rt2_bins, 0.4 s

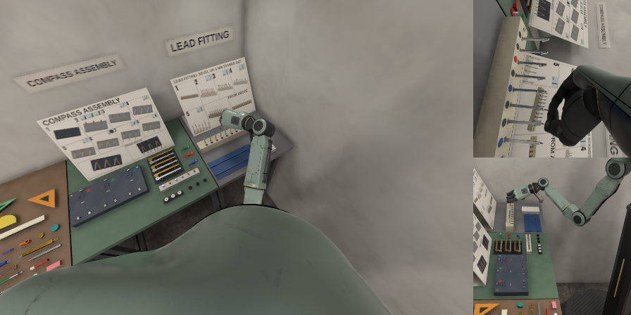R 718 208 919, 78 26 -58, -18 96 20, 0, tips 22 49 129, 25 62 130, 8 53 81, -13 50 72. Base. Head 14 56. Camera 98 17 1531, 54 14 -83, 25 -97 0

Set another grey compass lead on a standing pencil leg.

0 128 129 126 127 140 128 254 128 128 128 128 128 128 128 128 128 128 128 128 128 128 128 128 128
